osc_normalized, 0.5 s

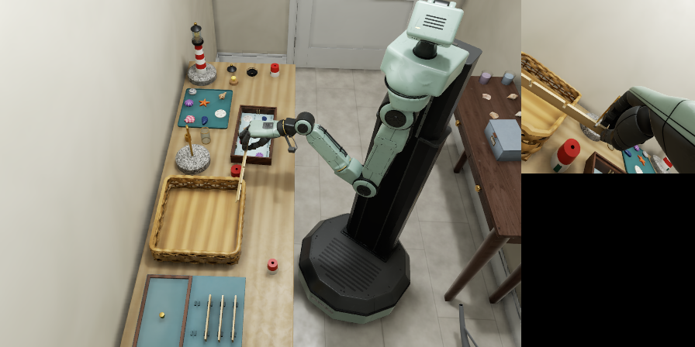R 284 -480 184, 23 -41 -88, 50 -72 47, 0, tips 19 48 149, 29 66 150, 7 66 150, -13 52 68. Base. Camera 1151 342 1522, -47 -41 -79, -65 76 0

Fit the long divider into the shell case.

[-0.610, -0.404, -0.070, 0.127, 0.135, -0.055, 1.00, 0.000, 0.000, 0.000, 0.000, 0.000, 0.000, 0.000, 0.000, 0.000, 0.000, 0.000, 0.000, 0.000, 0.000, 0.000]
